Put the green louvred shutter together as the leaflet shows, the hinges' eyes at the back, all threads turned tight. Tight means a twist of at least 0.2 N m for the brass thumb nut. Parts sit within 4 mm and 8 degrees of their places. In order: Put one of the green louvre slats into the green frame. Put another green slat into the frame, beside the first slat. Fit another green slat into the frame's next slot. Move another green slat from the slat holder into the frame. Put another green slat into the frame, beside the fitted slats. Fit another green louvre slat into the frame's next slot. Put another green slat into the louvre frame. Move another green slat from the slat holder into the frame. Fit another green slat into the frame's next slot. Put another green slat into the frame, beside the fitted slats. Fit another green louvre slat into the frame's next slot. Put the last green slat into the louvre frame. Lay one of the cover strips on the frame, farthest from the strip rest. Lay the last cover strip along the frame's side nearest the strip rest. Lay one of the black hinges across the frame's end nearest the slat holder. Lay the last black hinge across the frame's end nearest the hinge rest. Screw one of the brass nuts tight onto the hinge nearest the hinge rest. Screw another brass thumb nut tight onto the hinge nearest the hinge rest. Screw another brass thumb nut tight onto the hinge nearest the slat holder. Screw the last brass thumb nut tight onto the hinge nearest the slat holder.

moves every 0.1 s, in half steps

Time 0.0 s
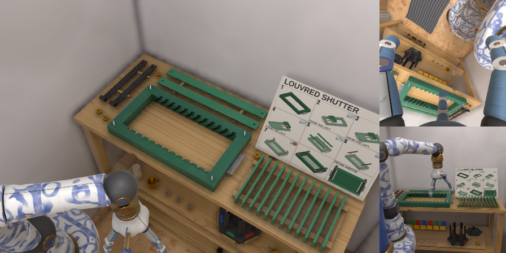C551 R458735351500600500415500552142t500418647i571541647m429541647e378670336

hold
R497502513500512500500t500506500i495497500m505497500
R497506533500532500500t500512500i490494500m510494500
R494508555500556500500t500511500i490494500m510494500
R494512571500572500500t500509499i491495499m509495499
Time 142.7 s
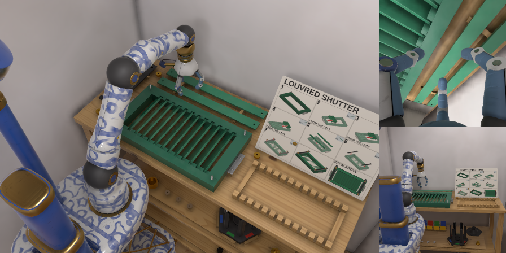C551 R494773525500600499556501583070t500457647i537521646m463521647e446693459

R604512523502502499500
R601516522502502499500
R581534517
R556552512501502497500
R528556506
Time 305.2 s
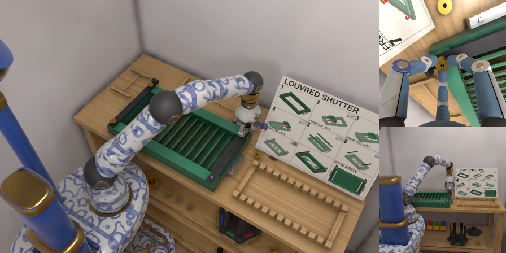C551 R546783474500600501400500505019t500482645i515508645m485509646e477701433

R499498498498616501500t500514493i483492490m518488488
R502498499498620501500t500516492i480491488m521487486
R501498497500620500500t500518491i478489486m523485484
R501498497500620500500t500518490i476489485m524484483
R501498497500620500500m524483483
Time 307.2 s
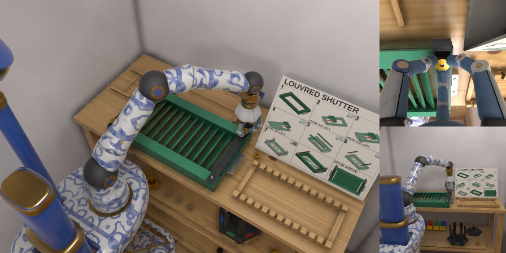C551 R546783474500600501539501408019t500482645i515507645m485509646e468703455

R500498496498572501500
Ri477494487
R500496496500504500500
hold
Rt500514493i483494491m517488489
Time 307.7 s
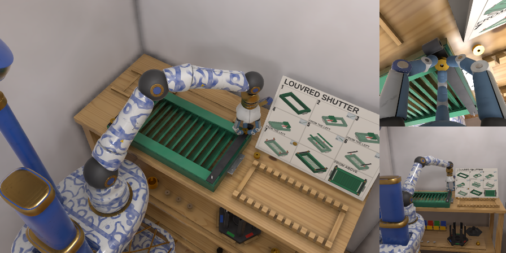C551 R546783474500600501497501400019t500482645i514508645m484508646e468704457

Rt500505498i494498497m506496497
R498492496499490498500t500499500i501500500m500501500
R498490496499450498500t500499500i501501500m499501500
R499488498500406500500t500499499i501501500m499501500
R499492498498384501500
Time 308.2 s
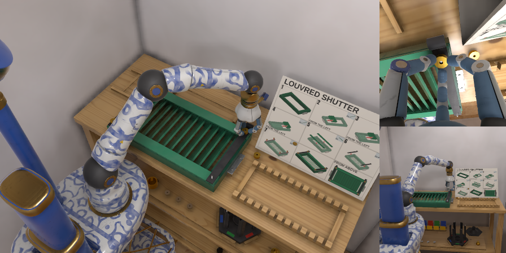C551 R546781474500600500531500405022t500479646i515508645m483509646e468702455

R500498500498380501500i502502500m498501500
R500500500500380500500t500499501i503502501m498502500
R501500502500380500500i504502501m498502500
R500498500500380500500t500499501i503502501
R500498500500380500500
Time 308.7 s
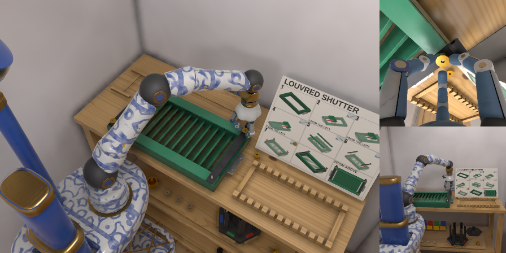C551 R546781474500600500599500484028t500478646i519511646m481511646e470701449

R500500500500380500500
R500500500500380500500
R500500500500380500500
R500500500500380500500
R498500501498380501500
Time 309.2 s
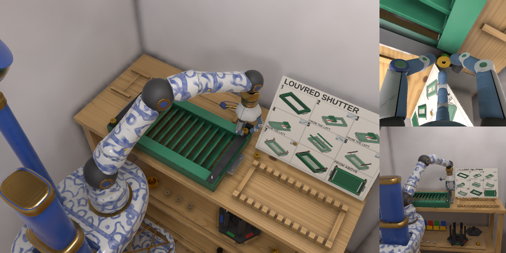C551 R546781473500600500559499581029t500477646i519511646m480511646e472700443

R498500501500380500500
R500500500500380500500
R500498500500380500500
R499498503500380500500
R500500500500380500500
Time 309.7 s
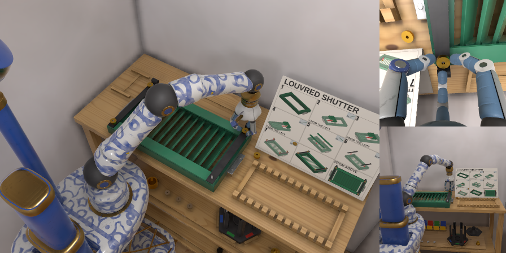C551 R546780474500600500455500589029t500477646i519511646m480511646e475700438

R500500500499380498500
R500502500499380498500
R498506501500380500500
R500510500500388500500
R500508500500430500500
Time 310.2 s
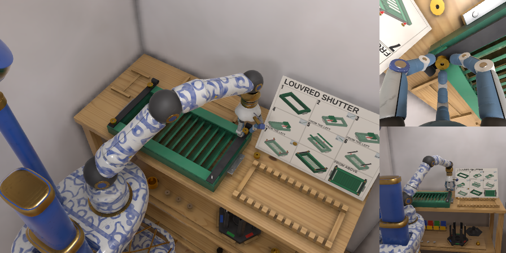C551 R546782474500600500400500502029t500477646i519511646m480511646e477702433

R500504500500474500500
hold
hold
Rt500503500i499499500m502499500
Rt500505500i497498500m504498500
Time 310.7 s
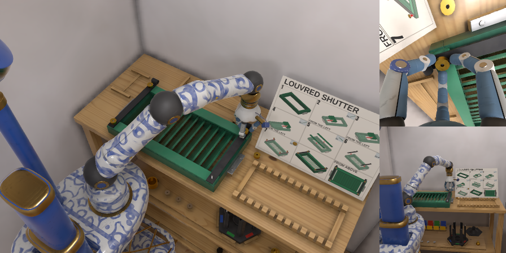C551 R546782474500600500400500490029t500478646i519511646m480511646e478702432

hold
Rt500501500i501500500m501500500
Rt500507496i492495496m509495495
Rt500515492i483490490m518489489
Rt500518491i480489488m522487487
Rt500514493i485492491m517490490
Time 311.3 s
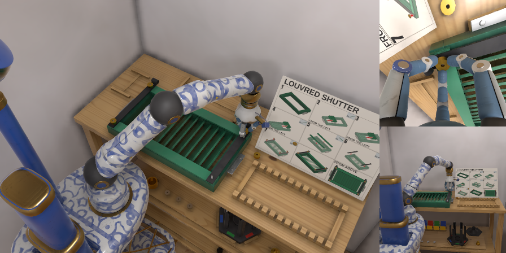C551 R546783474500600500400500491019t500482646i515508644m484509645e478702432

R499498498500508500500t500514493i485491491m518490490
R499498498500548500500t500517491i482490489m520489487
R499498498500592500500t500516492i483491490m519489489
R499498498500616500500t500518491i481490489m521487487
R499498498500622500500t500520489i478488486m523486484
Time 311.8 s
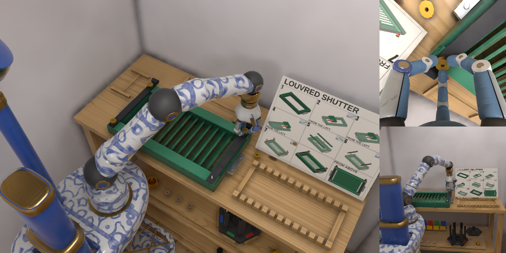C551 R546783474500600500410500544019t500483646i515508644m484509645e476701435

R499498498500620500500i477488485m525485483
R499498498500620500500m524485483
R500498500500620500500i478488486
R500500500500620500500
R500500500500620500500
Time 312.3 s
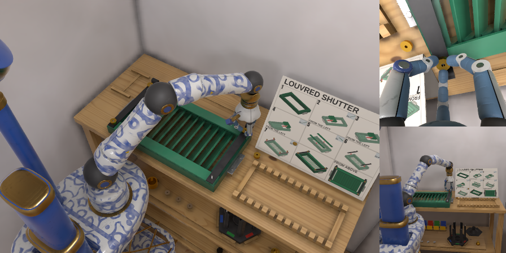C551 R546782474500600500488500599018t500483645i515507644m485510645e474701441

R501500497500620500500t500518490i477489486m522484485
R501504497500620500500t500514492i480491488m518488488
R501506497500620500500i479491487m519488487
R501506497500620500500
R501506497500622500500
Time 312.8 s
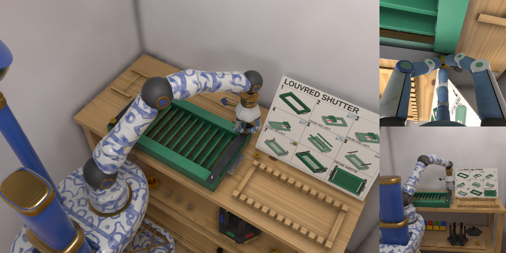C551 R545782474500600500589499546012t500489643i515505644m488508644e471700446

R503506496500620500500t500510494i480492488m518488488
R502506495501620502500
R502504495500620500500
R500504496498620501500
R500504496498620501500
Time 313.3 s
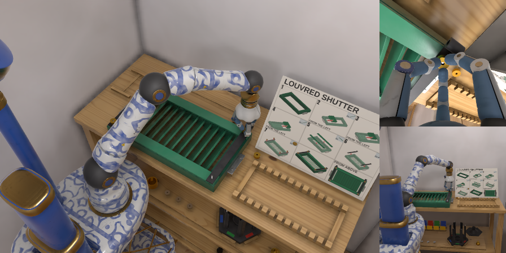C551 R546782474500600501582500442012t500488643i515504644m488508644e469702452

R500504496500620500500
R500504496500620500500
R502504495498612501500
R501504497498572501500
R501504497497528499500
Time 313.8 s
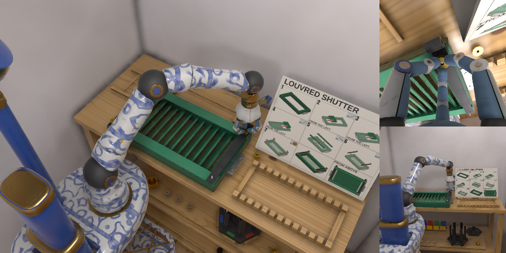C551 R546782474500600501499501400012t500487643i515503644m488507644e468704457

hold
hold
Rt500512494i481493488m518490488
R500500496500490500500t500507497i486496493m512493493
R501496497500450500500t500498501i497502499m501500499
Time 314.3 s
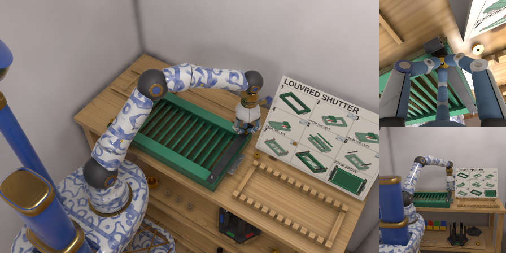C551 R546782474500600501499501400012t500487643i514503644m487506644e467703457

R501492497498406501500t500491503i505507502m493505502
R501492497497382499500t500490503i507508503m492506503
R500498500499378498500i507507503
R500500500500380500500i503503501m497502501
R498500501500380500500
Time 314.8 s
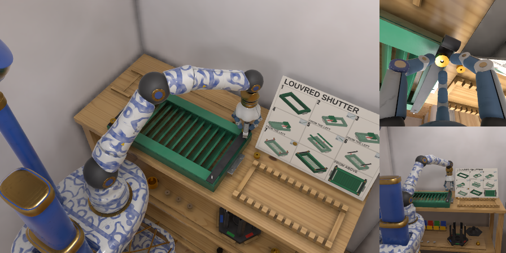C551 R546781474500600500583500444031t500477647i520512647m480512647e469701451

R500500500500380500500
R500500500500380500500
R500500500500380500500
R500498500500380500500
R500498500498380501500
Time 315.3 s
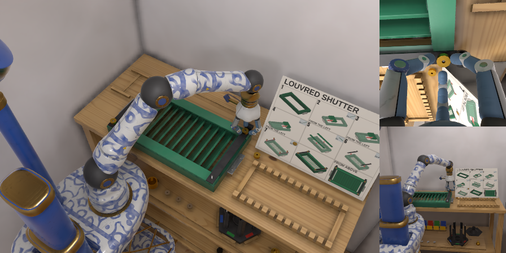C551 R546781474500600501588499548031t500476647i520512646m480512646e471700445

R500500500498380501500
R500502500500380500500e505500488
R500500500500380500500
R498500501500380500500
R500500500500380500500
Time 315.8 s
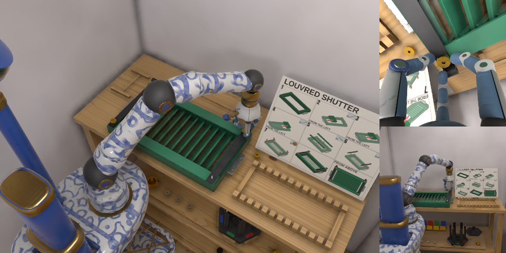C551 R546781474500600500497500600031t500476647i520512646m480512646e473700441

R500500500500380500500
R498500501500380500500
R498500501500382500500
R500500500500382500500
R500506500500380500500
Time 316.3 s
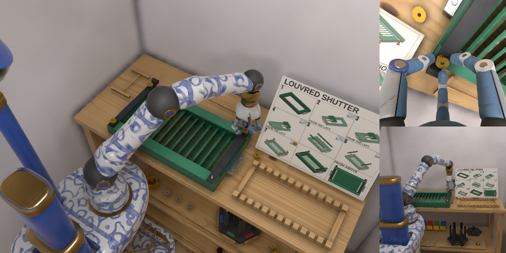C551 R546781474500600500410500543031t500476647i520512646m480512646e476701436

R500512500502388499500
R500510500502428499500
hold
R498500501500496500500
hold
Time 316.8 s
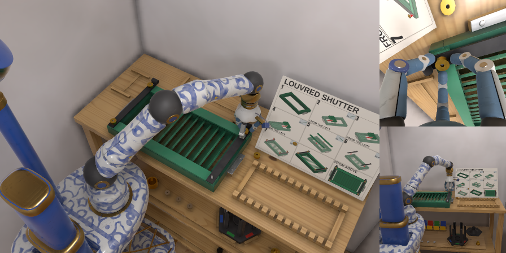C551 R546783474500600500401500490031t500476647i520512646m480512646e477702433

R500500500t500503500i498499500m502499500
Rt500505500i496498500m504498500
Rt500505500m504498500
Rt500503499i496498499m504498499
Rt500511495i487492493m513492493
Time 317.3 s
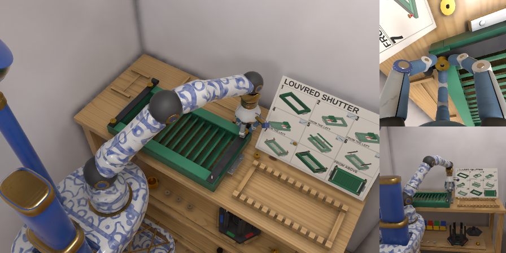C551 R546783474500600500400500490022t500481647i516510646m483510646e477702433

Rt500515492i482489489m518489489
Rt500514493i484491491m517490490
Rt500510495i489494494m513492493
R500498500500508500500t500510495i488494493m514492492
R500498500500548500500t500511495m514491492
R500498500500592500500i487493493
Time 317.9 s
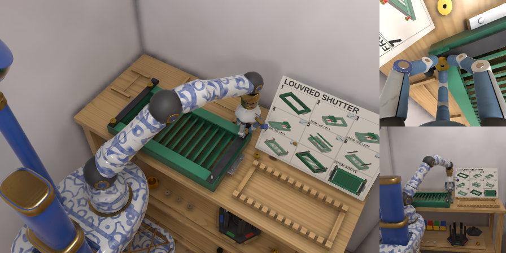C551 R546783474500600500400500504019t500483646i515508645m485510646e477702434

R500498500500616500500t500512494i485493492m515489491
R500498500500620500500t500514493i482492490m518488489
R500498500500620500500t500516492i480491488m520487487
R502498499500620500500t500516492i479490488m521486487
R502498499500620500500
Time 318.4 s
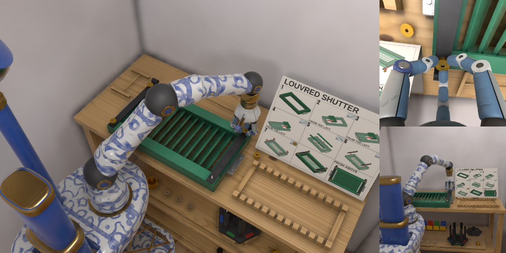C551 R546783474500600500447500585019t500483645i515508645m485510645e474700439

R502498499500620500500m519485487
R501498497500622500500i479491488
R501498497501622502500t500514493i479492488m518485488
R501498497501620502500
R503498496500620500500i480492489m517486488
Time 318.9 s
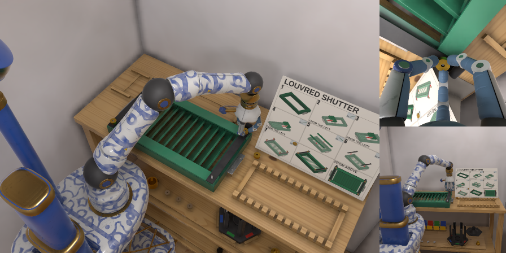C551 R545783474500600501561499579019t500483645i515508645m485510645e472701445

R503498496498620501500
R502498495500620500500t500514493m517486489
R502498495500620500500i480493489
R502498495500620500500
R502498495498620501500
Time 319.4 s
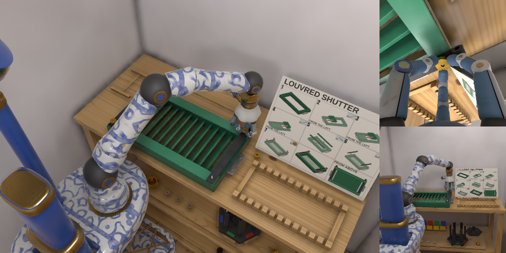C551 R546783474500600501598500482019t500483646i515508645m485509645e470702450

R502498495498620501500
R501498493500620500500
R499498494500622500500t500514493i481495490m516487489
R499498494500622500500
R499498494498612501500
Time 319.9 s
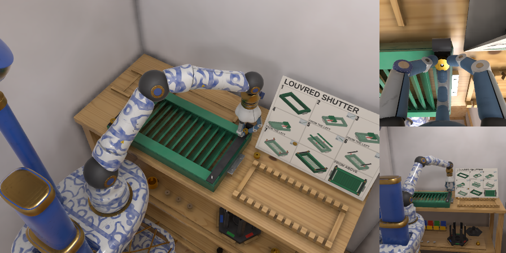C551 R546783474500600501529501404019t500482646i514508645m484508645e468703456

R499498494498570501500
R500498496498528501500t500516492i482494490m518489489
hold
hold
R498494496t500512494i486495493m515491492
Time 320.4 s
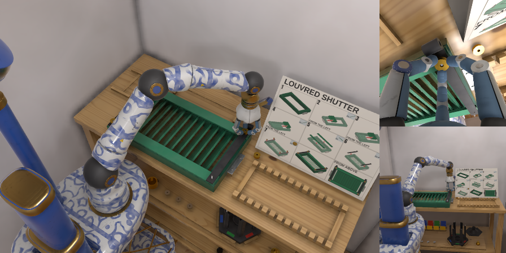C551 R546783474500600500496500400019t500482646i514508645m484508646e468705458

R498492496500490500500t500504498i495498498m505497498
R498488496500454500500t500499500i501500500m499500500
R498484496500414500500t500499500i501501500m499501500
R499490498500394500500t500499500i502501500m498502500
R500498500500390500500t500498500i503502501m497502500
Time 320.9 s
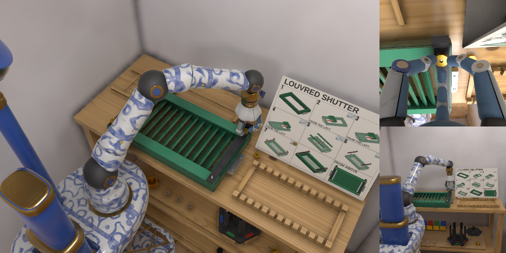C551 R546781474500600500546500411022t500480646i515508645m483509646e468703455

R500500500500390500500t500497500i504502501m498502500
R499498498500390500500i504502501m498502500
R500500500500390500500i503502501m499502501
R500500500500392500500
R500500500500392500500
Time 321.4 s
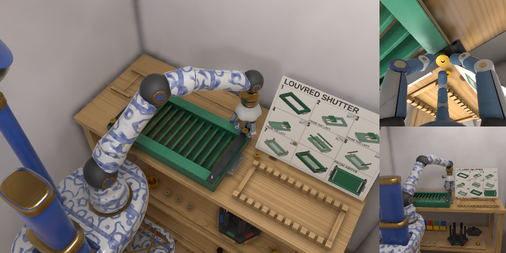C551 R546781474500600500600500491030t500477646i519511646m480511647e470701449

R500500500500392500500
R500500500500392500500
R498500501500392500500
R498506501500390500500
R500512500500398500500
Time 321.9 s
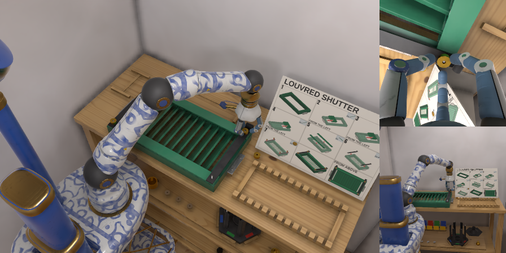C551 R546781474500600500562500579030t500477646i520511646m480512647e472700444

R500510500500436500500
R500504500500476500500
hold
hold
R499500503t500502500i498499500m503498499
R497500504t500504500i496498500m505497499
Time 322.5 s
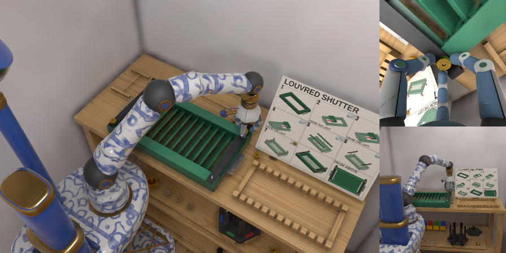C551 R546783474500600500537500593029t500477646i519511646m480511647e473701443

Rt500504500m504498500
R498500501500508500500t500502499i497498498m503498498
R500500500500546500500t500509495i487492492m514492492
R500500500500586500500t500510495i485491492m516491491
R499498498500608500500t500513494i482491490m519489489
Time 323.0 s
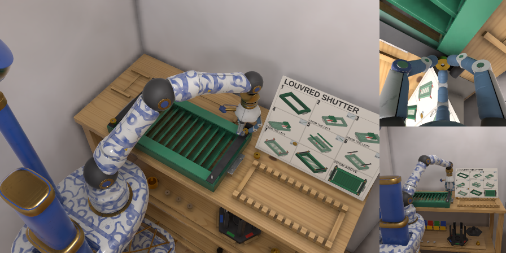C551 R546783474500600500556500583020t500482645i516508645m484510645e472701445

R499498498500612500500t500520489i474487483m526484482
R500500500500614500500t500522487i471485478m529483478
R500500500500614500500i471485478m528484479
R497504499501612502500t500515490i475486481m526486481
R497504499500612500500t500514492i476487483m524487483
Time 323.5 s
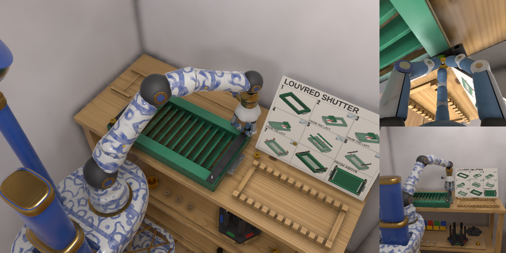C551 R546782474500600501599500484012t500488643i513506644m487506644e470701450

R497504499500614500500i477488484
R498504501500614500500t500513492m523488484
R500504500501612502500i478488485m522488485
R500504500501604502500t500512493i478489485m522489485
R500504500500568500500i479489486
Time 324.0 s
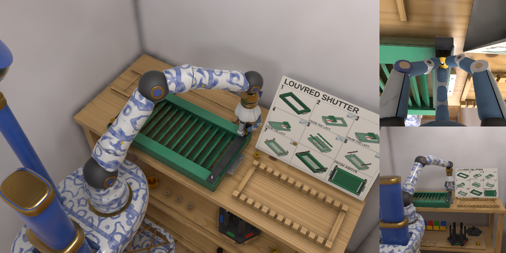C551 R545782474500600501539501408012t500487643i513506644m487506644e468703455

Rm521489486
R500504500498504501500
hold
hold
R500502500m521490486
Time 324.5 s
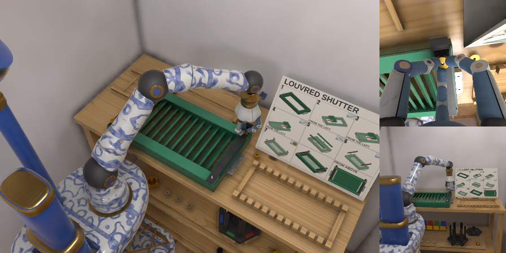C551 R545782474500600500528500404012t500487643i513506644m487506644e468703456

R500500500500492500500t500507496i485493491m515493491
R500494500500452500500t500498501i497500499m503500499
R500490500500410500500t500491503i506505502m494505502
R500490500500388500500t500489504i508506503m493507503
R498494501500386500500t500492503i508505503m492506503
